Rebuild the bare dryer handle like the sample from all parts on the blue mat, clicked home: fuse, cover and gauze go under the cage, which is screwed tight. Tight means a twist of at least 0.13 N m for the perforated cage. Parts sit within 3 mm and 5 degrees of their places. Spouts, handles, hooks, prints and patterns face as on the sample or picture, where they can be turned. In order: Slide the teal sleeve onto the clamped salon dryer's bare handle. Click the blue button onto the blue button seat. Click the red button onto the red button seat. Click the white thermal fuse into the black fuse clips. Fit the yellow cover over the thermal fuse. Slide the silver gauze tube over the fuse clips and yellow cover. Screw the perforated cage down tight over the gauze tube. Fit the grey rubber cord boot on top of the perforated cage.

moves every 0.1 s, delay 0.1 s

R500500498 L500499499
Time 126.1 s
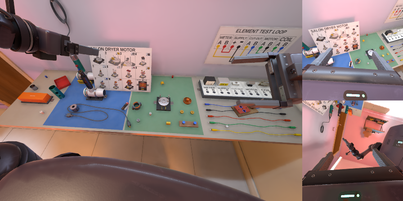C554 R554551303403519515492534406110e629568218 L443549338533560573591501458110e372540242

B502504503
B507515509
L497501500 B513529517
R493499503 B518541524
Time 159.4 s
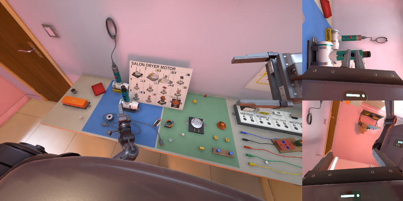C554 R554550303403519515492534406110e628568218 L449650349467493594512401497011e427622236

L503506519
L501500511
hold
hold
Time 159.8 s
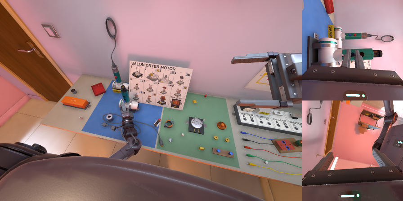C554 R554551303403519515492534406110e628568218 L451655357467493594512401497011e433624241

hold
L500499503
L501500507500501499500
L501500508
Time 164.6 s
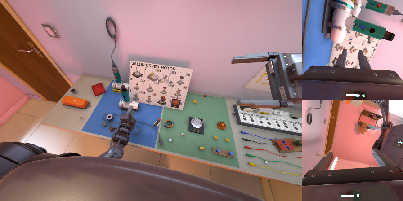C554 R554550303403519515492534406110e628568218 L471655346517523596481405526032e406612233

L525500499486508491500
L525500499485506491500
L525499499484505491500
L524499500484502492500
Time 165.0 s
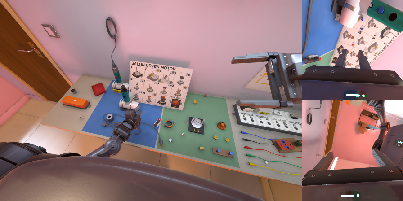C554 R554551303403519515492534406110e628568218 L482656345533539586472417548032e404611237

L524500499484500492500
L524499500484497492500
L523499501484495493500
L523499500484493494500
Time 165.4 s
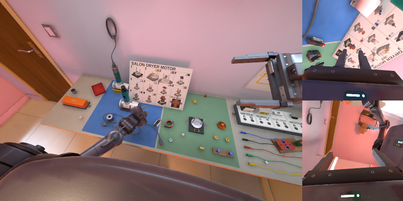C554 R554551303403519515492534406110e628568218 L493656346538554575462435566032e409615241

L522499500485491494500
L522499500486489494500
L522499501487488494500
L522498501488488494500
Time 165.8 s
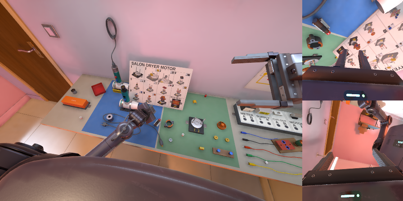C554 R554551303403519515492534406110e628568218 L503656346535567566448456573032e422621244

L522498501488487494500
L522498501488487494500
L521498501489487494500
L521498500490486495500
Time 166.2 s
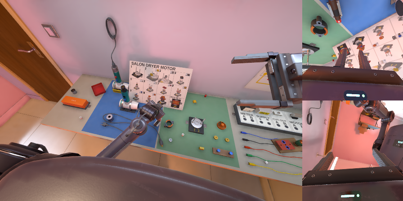C554 R554551303403519515492534406110e628568218 L514655347529576559430475567032e436624250

L521498499490485495500
L522498499490485494500
L522497499490486494500
L518497499492488495500
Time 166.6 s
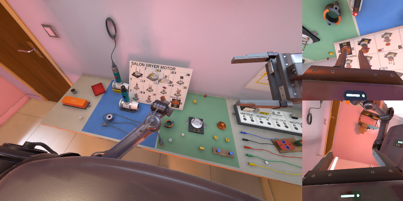C554 R554551303403519515492534406110e628568218 L524655348524582552415491553032e448624258

L514498498494491496500
L506499498497495498500
hold
L498499499
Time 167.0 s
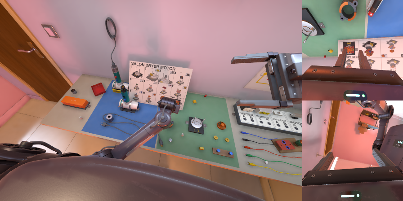C554 R553551303403519515492534406110e628568218 L530654347521585547409500541032e454622262

hold
hold
B503495500
B507487500
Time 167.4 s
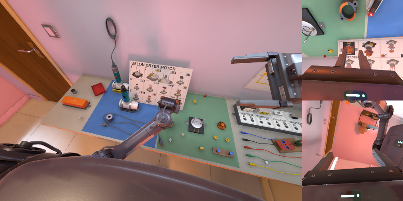C554 R553550303403519515492534406110e628568218 L530654347521585547409500541032e455622262

L501499500 B512478500
B517469500
B521462500
B525456500
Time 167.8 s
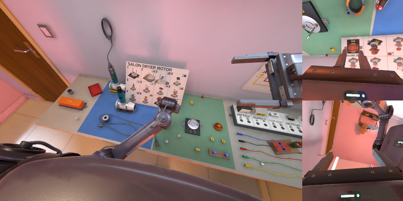C554 R554550303403519515492534406110e630568218 L531654348522585548409501541032e457622263

B527451500
B529448500
B530446500
B530446500
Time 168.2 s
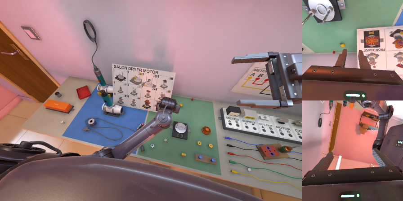C554 R554551303403519515492534406110e628568218 L531654347521585547409500541032e455622262

B529448500
B528450500
B525454500
B522461500
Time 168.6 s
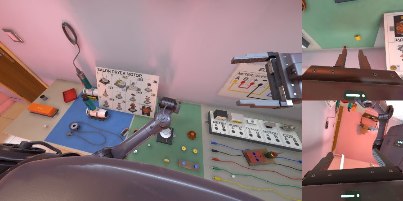C554 R553551303403519515492534406110e627568218 L530654347521585547409500541032e454622262

B518468499
B514475499
B509484500
B504493501
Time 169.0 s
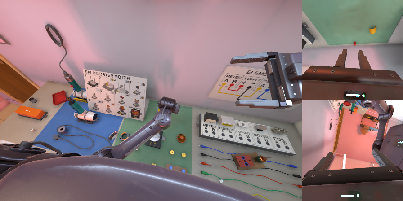C554 R553551303403519515492534406110e627568218 L529654347521585547409500541032e453622261

hold
hold
hold
hold
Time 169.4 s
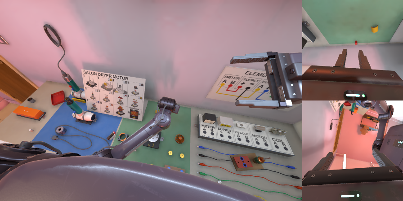C554 R553550303403519515492534406110e628568218 L530654347521585547409500541032e454622262

hold
hold
hold
hold
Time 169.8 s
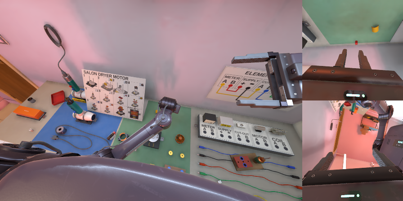C554 R554551303403519515492534406110e628568218 L530654347521585547409500541032e454622262

hold
hold
Le498499504
Le493499508
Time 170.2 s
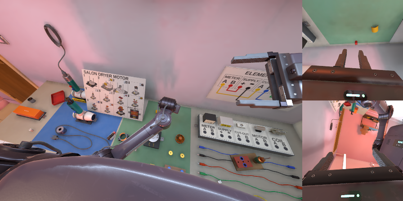C554 R553550303403519515492534406110e628568218 L530654347521585547409500541032e455622262

Le490499509
Le491499508
L500504505e497498507
L501511513e507498505
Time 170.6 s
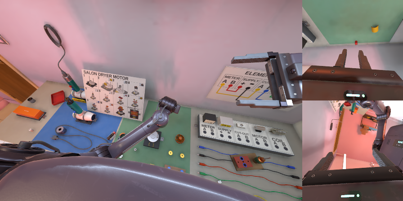C554 R553551303403519515492534406110e628568218 L530654347521585548409500541032e450622265

L503520525e517497505
L505527534
L505531537
L505533535
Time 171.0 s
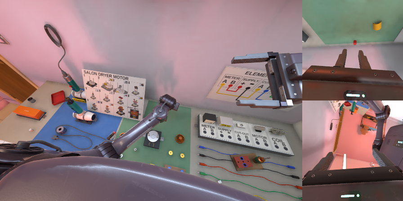C554 R554551303403519515492534406110e628568218 L532662358521585547409500541032e456621269

L504529526
L504522516
L502512508
L500503502
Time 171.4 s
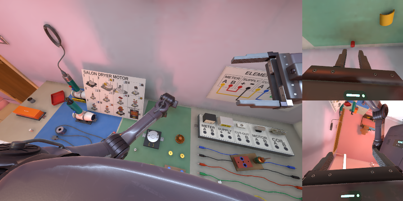C554 R553551303403519515492534406110e628568217 L534675370521586547409500541032e464616275

hold
hold
L500505502501499500500
L501510504e504494510
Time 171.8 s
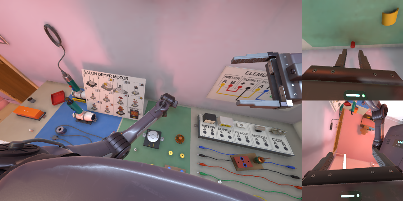C554 R553550303403519515492534406110e628568218 L534676371521585547409500541032e465616276

L502511505e504493512
L501510505e505493512
L501509504
L501506503
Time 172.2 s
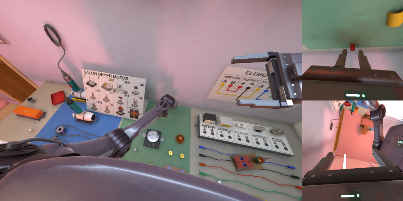C554 R553550303403519515492534406110e628568218 L535682373521585548408500540032e466613279

L500503500
hold
hold
L498499500500500500476
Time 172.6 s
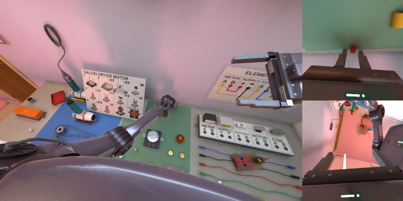C554 R553550303403519515492534406110e628568218 L536684374521585548408500540032e467612281

hold
hold
hold
hold
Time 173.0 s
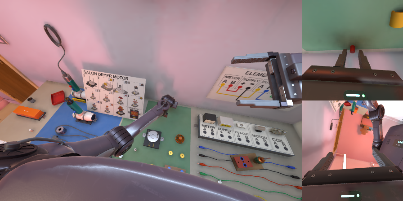C554 R553550303403519515492534406110e628568218 L536684374521585548408500540030e467612281

hold
hold
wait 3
L499489499501501500500
L499478499502503500500
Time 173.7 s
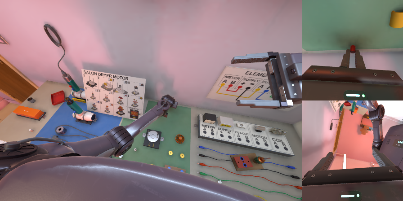C554 R553550303403519515492534406110e628568218 L536684374521585548408500540013e467612281

L498471498505508501500
L495469496507512503500
L490470493509514503500
L486474489510515503500
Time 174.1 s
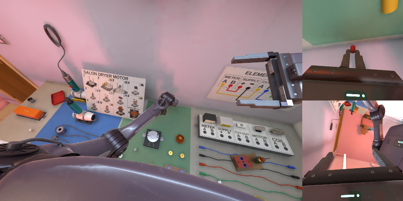C554 R553550303403519515492534406110e628568218 L535672373524582551413495550013e461615279

L483478486510515503500
L481480485511514503500
L479483483511514503500
L477486483511513504500
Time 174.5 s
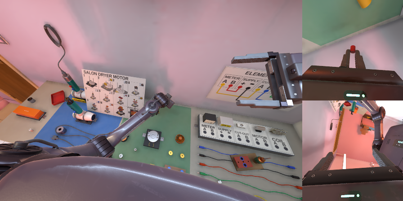C554 R553550303403519515492534406110e628568218 L529662368533575557427481566013e446620273

L476488484511513504500
L476489484512513504500
L475490484512512504500
L474491484512512505500
